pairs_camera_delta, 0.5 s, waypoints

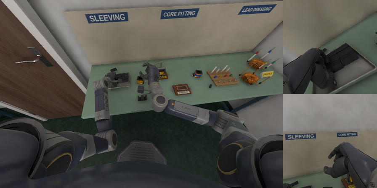R 7 -144 571, -53 -39 76, 40 -90 -18, 16, tips 15 25 125, 15 69 126, 6 43 74, -10 40 66, -21 39 59. L -202 -104 792, 13 27 95, 10 95 -29, 20, tips 17 -22 107, 17 -70 108, 6 -44 68, -10 -42 60, -21 -40 55. Base. Head 4 57. Camera 1424, 0 -54 -84

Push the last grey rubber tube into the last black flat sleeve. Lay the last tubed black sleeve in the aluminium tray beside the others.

R: position x=+18 y=+2 z=+5 rotation rx=-0.8 ry=+0.8 rz=+5.3 grip=-1 thumb thumb_x=+0 thumb_y=-1 thumb_z=+0 index index_x=+0 index_y=+0 index_z=+0 middle middle_x=+0 middle_y=+0 middle_z=+0 ring ring_x=+0 ring_y=+0 ring_z=+0 little little_x=+0 little_y=+0 little_z=+0 | L: position x=+0 y=-4 z=-6 grip=+3 thumb thumb_x=+0 thumb_y=+1 thumb_z=-1 index index_x=+0 index_y=-3 index_z=+0 middle middle_x=+0 middle_y=+0 middle_z=+6 ring ring_x=+0 ring_y=+0 ring_z=+3 little little_x=+0 little_y=+0 little_z=+3 | base forward=+0 left=+0 turn_left=+0.0 | head pan=+0.1 tilt=-0.1
